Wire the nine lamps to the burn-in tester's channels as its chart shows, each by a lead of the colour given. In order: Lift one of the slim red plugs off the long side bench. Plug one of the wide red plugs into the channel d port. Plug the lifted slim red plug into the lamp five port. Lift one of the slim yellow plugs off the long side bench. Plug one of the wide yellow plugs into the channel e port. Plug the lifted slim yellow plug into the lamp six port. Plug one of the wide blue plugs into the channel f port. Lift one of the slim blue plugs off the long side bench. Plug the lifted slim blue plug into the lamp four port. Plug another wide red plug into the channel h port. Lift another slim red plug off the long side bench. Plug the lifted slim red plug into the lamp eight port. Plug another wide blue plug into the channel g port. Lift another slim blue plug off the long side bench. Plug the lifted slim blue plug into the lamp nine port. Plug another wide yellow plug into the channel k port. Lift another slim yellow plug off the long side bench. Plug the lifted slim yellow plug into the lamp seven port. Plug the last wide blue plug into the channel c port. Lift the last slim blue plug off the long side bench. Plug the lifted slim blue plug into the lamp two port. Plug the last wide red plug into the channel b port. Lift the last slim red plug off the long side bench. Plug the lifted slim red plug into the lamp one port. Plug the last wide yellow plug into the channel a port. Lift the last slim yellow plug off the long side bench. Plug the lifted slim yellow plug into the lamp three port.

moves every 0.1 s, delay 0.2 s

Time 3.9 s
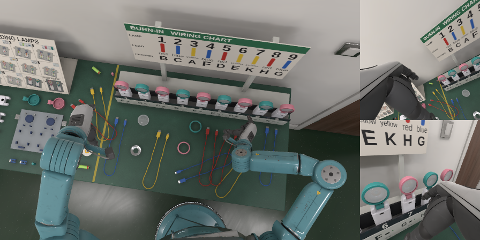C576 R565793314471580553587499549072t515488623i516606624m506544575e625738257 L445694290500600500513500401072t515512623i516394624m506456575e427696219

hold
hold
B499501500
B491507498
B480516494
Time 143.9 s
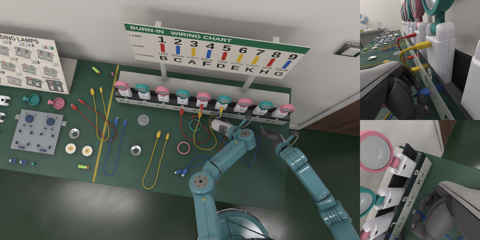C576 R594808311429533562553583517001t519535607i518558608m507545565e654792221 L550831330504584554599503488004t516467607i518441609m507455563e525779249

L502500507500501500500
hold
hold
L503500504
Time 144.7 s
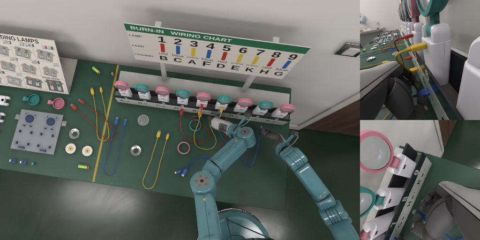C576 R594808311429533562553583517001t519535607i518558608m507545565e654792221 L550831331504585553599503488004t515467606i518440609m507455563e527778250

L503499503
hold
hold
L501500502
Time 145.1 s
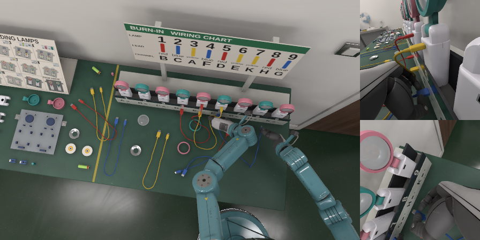C576 R594808311429533562553583517001t519535607i518558608m507545565e654792221 L551831331502586551600502492004t515467606i518440609m507455563e529778250

L500500501
Lt504486493i503514491m500500502
L500500501t503498497i501501496m500501507
Lt502506501i499492499m500501508
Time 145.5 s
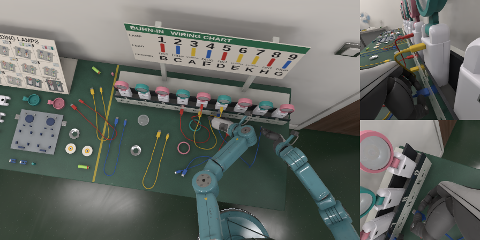C576 R594808311429533562553583517001t519535607i518558608m507545565e654792221 L551831331503586551600502491004t515467607i518441609m507455563e528778250

Lt501507499i498490499
Lt501509501i498490501m500500505
Lt500505500
Lt500502501
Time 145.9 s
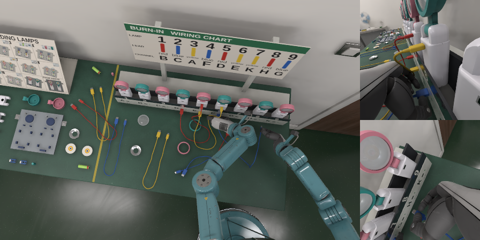C576 R594808312429533562553583517001t519535607i518558608m507545565e654792221 L551831331503586552600502491013t517472606i517433607m507457571e528778250

hold
Lt500499500
Li500501500
hold
Li500502500
R501500500500500501500
R506500497501500504500t500502499m500500501 L500498499
R513501492501501507500 L500495497
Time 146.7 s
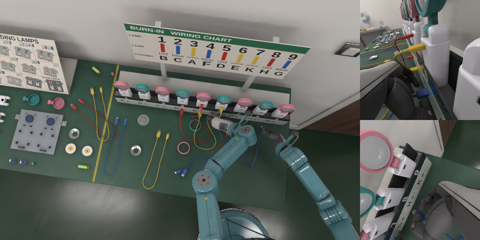C576 R594808312429533562553583517001t519535607i518558608m507545565e654792221 L551831331503586551600502491017t517475606i517430608m507457574e528778250

R524501484501502514500m500499502 L500488492e488495501
R534502478501503520500 L501481487500500498500t500498500i500503500
R535502474502503524500 L505477481499501493500t500496500i500505500
R527502474502503527500t500503498i501497498e527522455 L509477476498501488500
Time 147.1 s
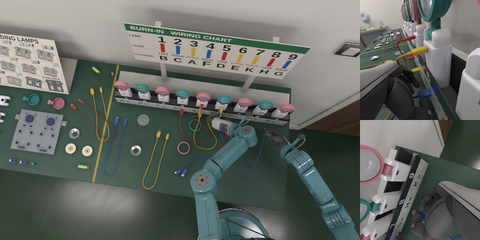C576 R601808307426520564540590517001t519535607i518558608m507544567e664800211 L551827329503586552600501491016t517475606i517431608m507457574e524776251

R507502477502504527500t500504498m500501499e511519459 L514481473497502481500t500499500i500501500
R488502480502504527500i501496498 L519485472497503476500t500499499i500502499m500500499
R474502483502503526500m500501498 L520488472496503474500t500501500i500501500m500500501
R470501486502503523500t500503499i500497499 L521488472496503473500i500501500
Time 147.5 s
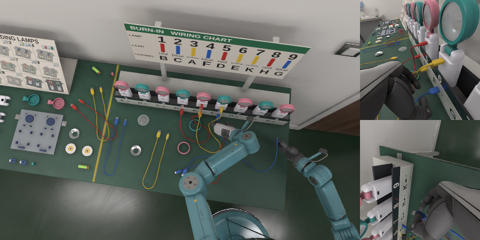C576 R610808297427494568508598518001t518535607i519557607m507544567e670807197 L555819320519585550598484490011t517471606i517435608m507457574e515776248

R475501490501503517500i500498499m500499500 L522489471496503473500t500498499i500503499m500500499e477509484
R483501493501502510500m500499501 L522489471497503473500t500499500i500501500m499500500e478509483
R492501496501501505500m500499502 L523489471497503473500t500499500i500499500e480511481
R498501499 L524489471496504472500m500500501
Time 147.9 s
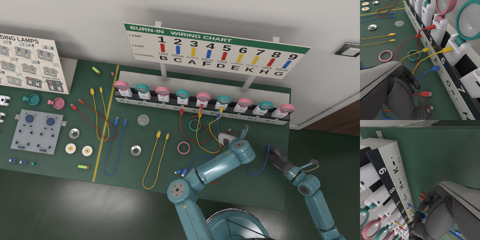C576 R599807292436469571477595521001t518535607i519557608m507544566e661813187 L565814307552573544584448487010t517472606i518437608m507457574e505780242

L523490471496504472500i500499500
L522490472497503473500
L523492474497503475500
L524494478497503477500
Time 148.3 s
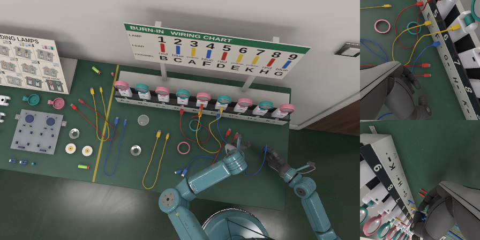C576 R597807291438466571473594522001t518535607i519558608m507543567e659814185 L577807293581545537553416488009t517470606i518436608m506457574e496787231

L523500486498502483500
L521504493499501490500
L516506499499501495500
L511506502
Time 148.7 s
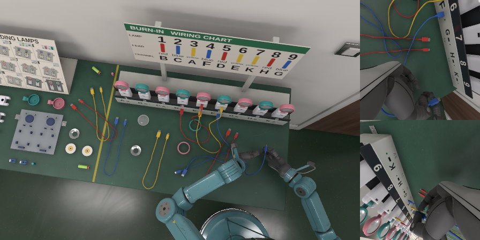C576 R597807291438466571473594522001t518535607i519558608m507543567e659813185 L587805285592521533526404489009t517470606i518436608m506457574e497793225

hold
hold
L500500500
hold
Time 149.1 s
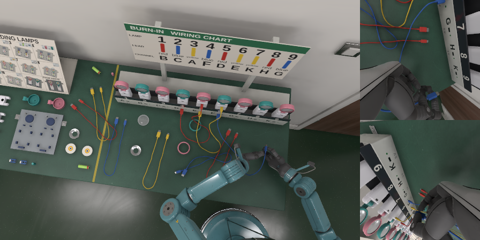C576 R597807291438466571473594522001t518535607i519558608m507543567e659813185 L591806285593519532523403490009t517470606i518436608m506457574e499795225

R500500500500499500500
R501500500500496499500 L500500500500499499500e504506495
R501500501500491498500 L500500500500497498500e507510492
R501500502499487496500 L501501499499496496500e507511490
R501500502499484495500 L501501499498495495500
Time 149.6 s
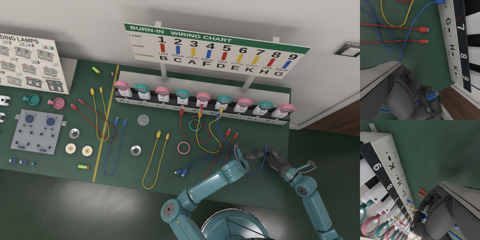C576 R597807291435466568473594521001t518535607i519558608m507543567e661813186 L591807285593518533522403490009t517470606i518436608m506457574e500795224

R502499502500482495500 L501501500498494495500e508511488
R502500503500481495500 L501502500499494495500
R502500503500480495500t500503498 L501502499499494494500e509513486
R501499503500481495500 L501501499498494494500e511513485
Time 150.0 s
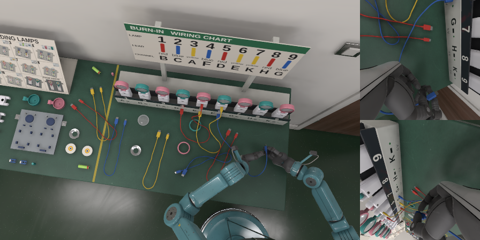C576 R597808291417473548476596513001t518535607i519558608m507543567e673805199 L592807285591512541516401494009t517470606i518436608m506457574e503801219

R501499503500481495500 L501501499498494495500
R501499502500481495500 L501501499499495495500e511510486
R501500502500483495500 L501502499499495495500
R501499503500485496500 L501501500499495495500e511509488
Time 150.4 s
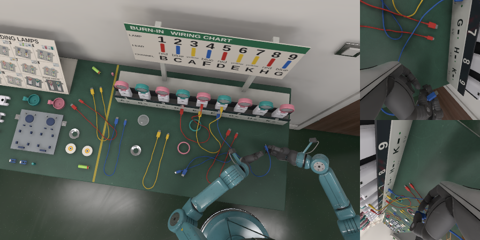C576 R597808291406478526479598507001t518535607i518558608m507543567e675800207 L592807285588507547509400498009t517470606i518436608m506457574e506805214

R500499502500491498500 L501500500499497497500
hold
hold
hold
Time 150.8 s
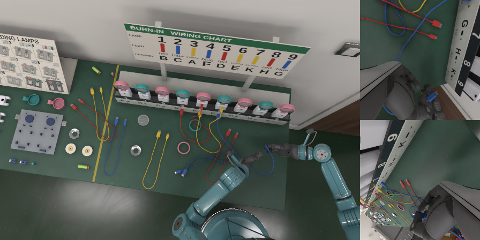C576 R597807291402482509482598504001t518535607i518558608m507543567e673794216 L592807285586502552503400500009t517470606i518436608m506457574e510808209

R500500499499504500500 L500500500500499500500e505503497
R500500499499510500500 L501500500e510505495
R500501498499515499500 L502500500500498500500e512505494
R500501498498519499500 L502500500500497500500e512505494
R500500498498522500500 L503500500500497500500e513506494
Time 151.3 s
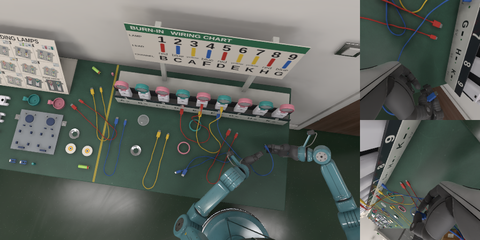C576 R597808291403483519483598505001t518535607i518558608m507543567e675796212 L593807285585502553503400500009t517470606i518436608m506457574e514810208

R500500498498523501500 L503501500500497500500e513506494
R500500498498522500500 L503500499500497500500e513505493
R498499498498521500500e484518478 L502500499500497500500e513504493
R498499498499519500500e474520477 L502500500e510503495
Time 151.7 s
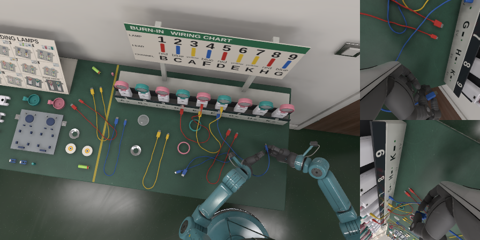C576 R598808292412484545486599507001t518535607i518558608m507543567e677801205 L594807285583502556503400500009t517470606i518436608m506457574e518812206

R500500499499516500500 L501500500500498500500e506502498
R501500500499509500500t500504498i500497499 L501500500e502501499
Rt500503498m500501499
R500501500500501500500i500498499m500501500
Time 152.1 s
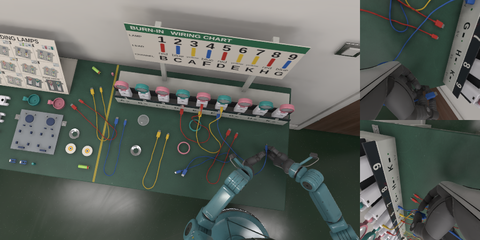C576 R598807292429485568488599509001t518535607i518558608m507543567e668808196 L594807285581502559503400500009t517470606i518436608m506457574e522813204

hold
Rt500502499m500500501
hold
L500500501500500501500
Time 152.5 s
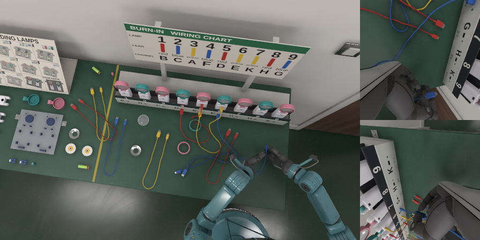C576 R598808292430485570488599509001t518535606i518558608m507544567e668809196 L594807285581502559503400500009t517470606i518436608m506457574e522813204

L502500502501500503500
L504500504502501505500
L507501505502502507500
L509501507502502507500
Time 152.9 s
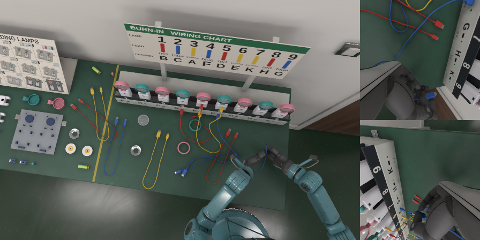C576 R598808292430485570488599509001t518535606i518558608m507544568e668809196 L595807286581504559506400499009t517470606i518436608m506457574e523813205

L510501507501501505500
L509501506
L506501504
L504500503
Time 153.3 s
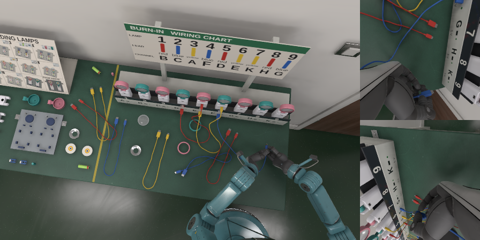C576 R598808292430486570488599508001t518535606i518558608m507544568e668809196 L599808288581510557514401496009t517470606i518436608m506457574e526812210

hold
hold
hold
hold
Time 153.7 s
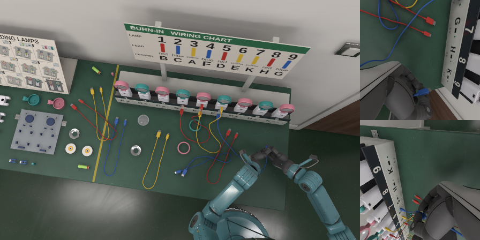C576 R598808292430486570488599508001t518535606i518558608m507544568e668809196 L600808290581510557514401496009t517470606i518436608m506457574e527811210

L502501500t501500501
L503501500t500498501i500503500
Lt500495500i500505500
R499499500i501497498
Ri501496498 Li501505500
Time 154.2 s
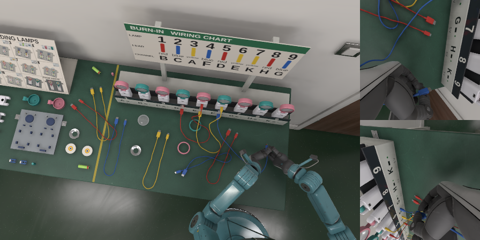C576 R598808292430486570488599508001t519535606i518558608m507544568e668809196 L601808289581510557514401496006t518469606i518438608m506457574e527812210

Rt500503499m500500499 Li501505500
Ri501495498m500500498 Lt500501500i500503500
Rt500504498i501495497m500500497 Lt500499499i500503498m500500499
L501500500t501495497i501506496m500500497
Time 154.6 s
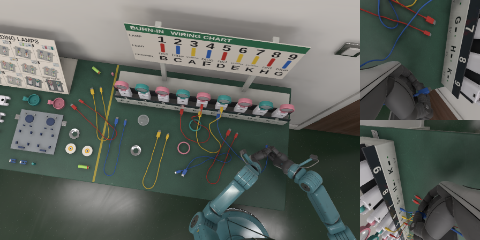C576 R598808292430485569488599509001t519535606i519558608m507544567e668809196 L601808289581510557514401496002t518467606i519442608m506457574e527812210

Rm500501498 Lt501492496i502508495
Rt499503499i500497498 Lm500500497
Rm500500501 Lt500492497m500500497
Rt499502499i500498499 Li501508496m500500497
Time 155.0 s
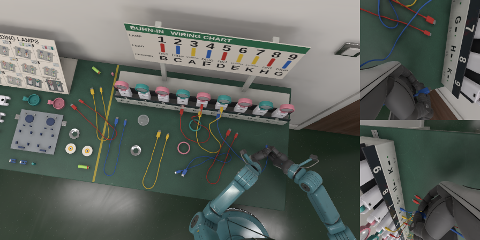C576 R598808292430485569488599509001t519535607i519558608m507545564e668809196 L601808289581510557514401496001t519466605i519443607m506457572e528812210

Rt500503499i501497499m500499502 Lm500500497
Ri501497498
Ri500497499 Lm500500497
Rt500501500i500499500
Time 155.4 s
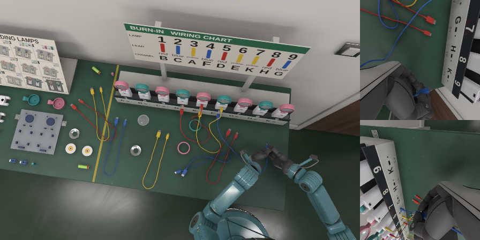C576 R598808292429485569488599509001t519535607i519558608m507544566e668809196 L601808289581510557514401496001t518465606i519443608m507457568e528812210

Rt500499500i500501500m500500499 Lm500500497
Rt500498500i500502500
Rt500497500
Rt499496500i499503500 Lm500499499
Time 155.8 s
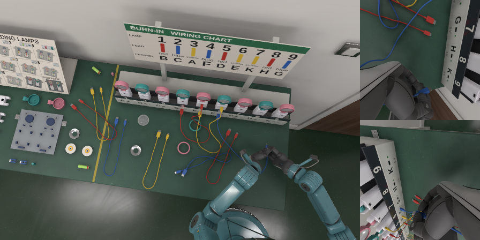C576 R598808292429485569488599509001t519535607i519558607m507544565e668809196 L601808289581510557514401496001t518465606i519443608m507457564e528812210

Rt499493501i499507500m500500501
Rt498492502i498508500m500500505
Rt498493501i499508500m500500506
Rt498496499m500500506
